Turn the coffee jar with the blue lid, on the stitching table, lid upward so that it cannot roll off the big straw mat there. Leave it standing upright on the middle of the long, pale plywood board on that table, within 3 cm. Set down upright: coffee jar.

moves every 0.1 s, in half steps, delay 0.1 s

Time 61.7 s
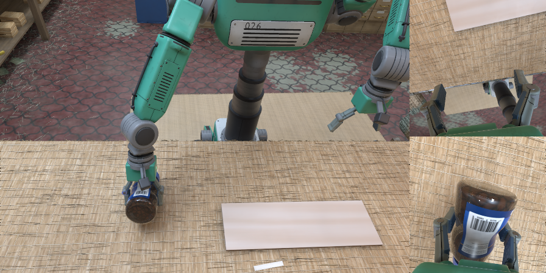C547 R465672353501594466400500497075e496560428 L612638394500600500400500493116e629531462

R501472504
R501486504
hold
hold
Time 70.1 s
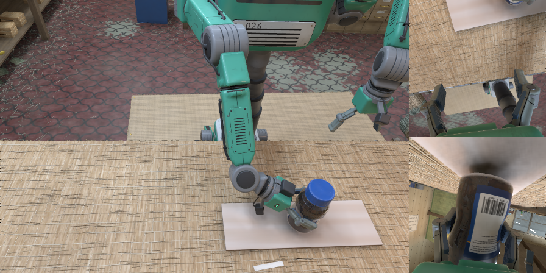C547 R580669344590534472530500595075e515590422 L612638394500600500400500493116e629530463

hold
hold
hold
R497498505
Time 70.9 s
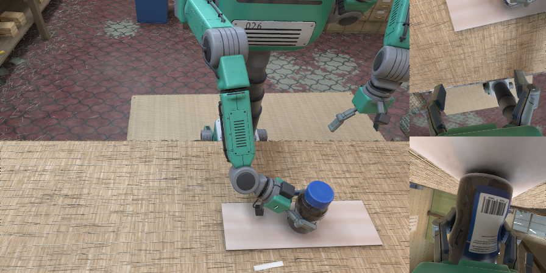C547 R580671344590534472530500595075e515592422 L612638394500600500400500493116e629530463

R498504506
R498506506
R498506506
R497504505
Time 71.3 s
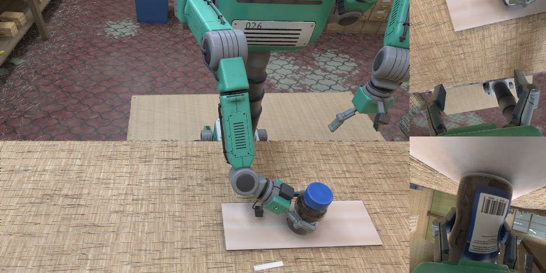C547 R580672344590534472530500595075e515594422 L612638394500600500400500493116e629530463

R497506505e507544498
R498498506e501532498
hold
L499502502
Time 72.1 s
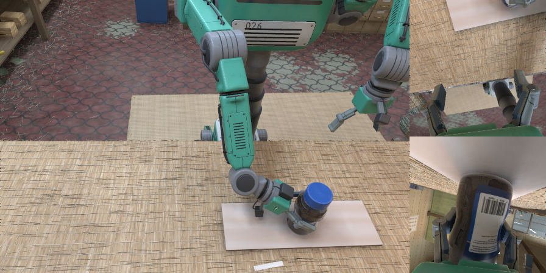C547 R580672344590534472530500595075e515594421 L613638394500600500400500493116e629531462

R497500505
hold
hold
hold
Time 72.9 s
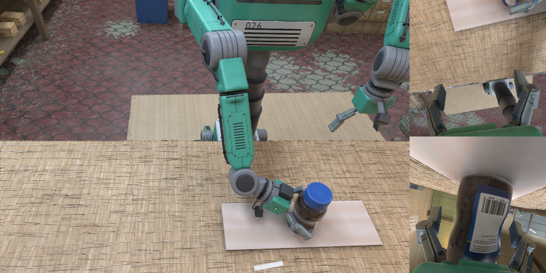C547 R580672344590534472530500595116e515593421 L613638394500600500400500493116e629531462

R465486514
R452480518
R437468521
R427458524
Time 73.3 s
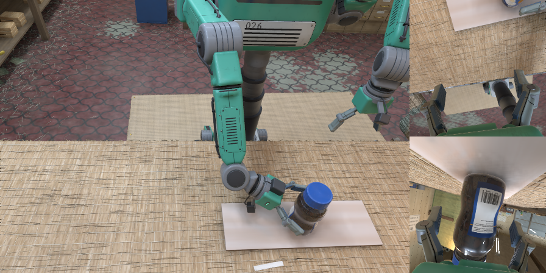C547 R569667348590534472530500595116e510585421 L613638394500600500400500493116e629531462

R423450527e467464500
R425444526e469458506
R434442524e474464506
R445446519
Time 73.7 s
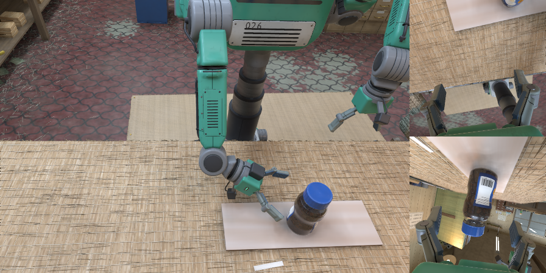C547 R556657352590534471530500595116e502571424 L612638394500600500400500493116e629530462

R461458517
R472468511
R486482507
R495492505
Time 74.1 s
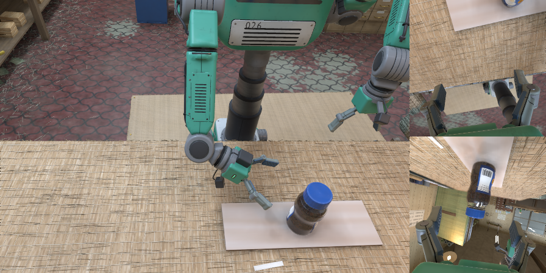C547 R550650354590534472530500595116e499565426 L612638394500600500400500493116e629530462

hold
hold
hold
hold
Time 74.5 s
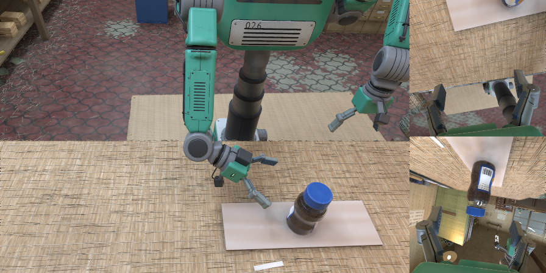C547 R549650354590534472530500595116e499564426 L612638394500600500400500493116e629530462

hold
hold
hold
hold
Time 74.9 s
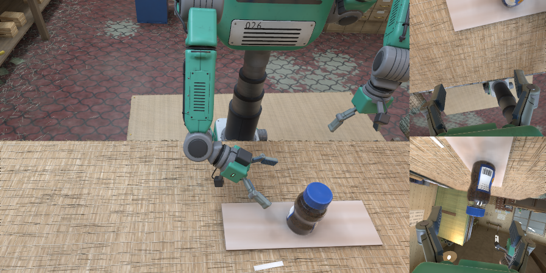C547 R549650354590534472530500595116e499564426 L612638394500600500400500493116e629530462

hold
hold
hold
hold
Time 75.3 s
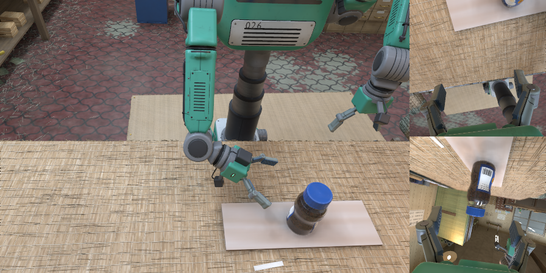C547 R549650354590534472530500595116e499564426 L612638394500600500400500493116e629530462

hold
hold
hold
hold
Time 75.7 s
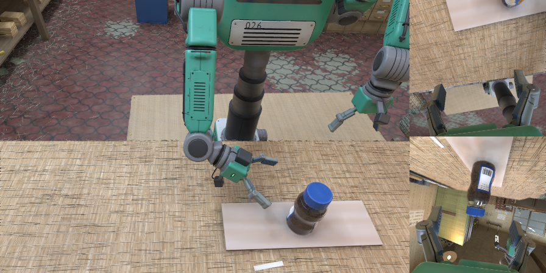C547 R550650354590534472530500595116e499564426 L612638394500600500400500493116e629530462

done
